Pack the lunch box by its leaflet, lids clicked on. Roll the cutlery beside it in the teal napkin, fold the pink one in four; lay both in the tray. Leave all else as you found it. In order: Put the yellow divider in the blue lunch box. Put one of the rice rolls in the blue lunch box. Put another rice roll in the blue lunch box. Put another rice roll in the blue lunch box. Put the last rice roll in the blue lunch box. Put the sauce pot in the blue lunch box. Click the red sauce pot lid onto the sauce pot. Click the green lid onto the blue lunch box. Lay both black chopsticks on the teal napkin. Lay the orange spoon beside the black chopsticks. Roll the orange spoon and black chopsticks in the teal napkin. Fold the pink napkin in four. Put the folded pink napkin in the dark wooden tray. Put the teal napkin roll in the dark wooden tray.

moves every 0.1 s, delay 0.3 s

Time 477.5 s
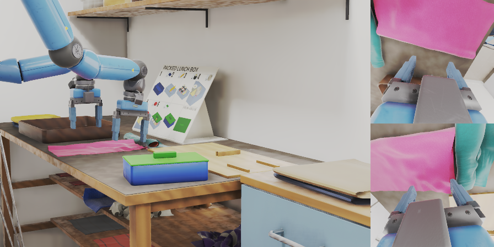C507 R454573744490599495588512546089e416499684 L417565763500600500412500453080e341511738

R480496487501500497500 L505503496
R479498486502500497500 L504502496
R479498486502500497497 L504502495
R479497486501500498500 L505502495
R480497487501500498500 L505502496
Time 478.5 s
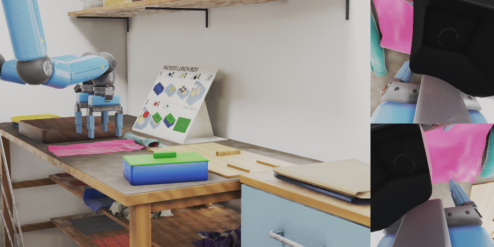C507 R435568732499600500589501546083e398510661 L422568758500600500412500453080e345510739

hold
hold
R499504499 L499504499500501500500
R499509499500501500500 L499508499
R499514499500503500500 L499513500500502500500
R499516500500503500500 L499516500500503500500
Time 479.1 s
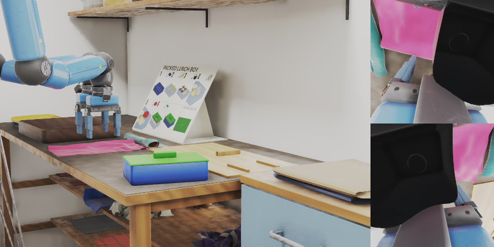C507 R435569732500600500589500547083e398510661 L422569758500600500411500453080e345510739

R499516500500503500500 L498516500500503500500
R500514500 L499514499
R500510500 L499510499500501500500
R500506500 L500507500
R500505500 L500506500
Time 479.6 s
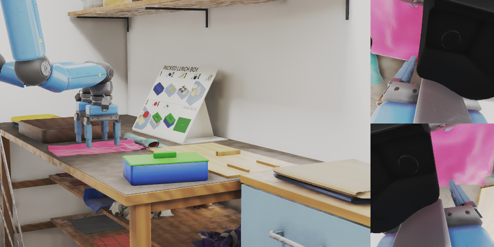C507 R435577731500600500591500542083e398510661 L422577758499600500410499457080e345510739

R500506500 L499507500500500500500
R500505500 L500505500
L500503500
R500501500500501500497 L500501500
hold
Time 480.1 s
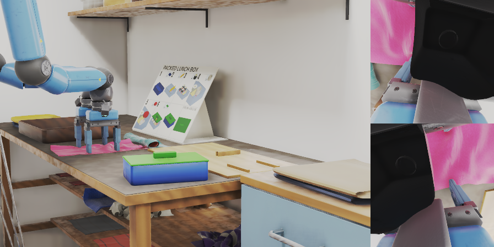C507 R435581731500600500591500542083e398510661 L421581757500600500409500458080e345510739

hold
hold
hold
hold
R500501499500499500493 L500501500500500500493
hold
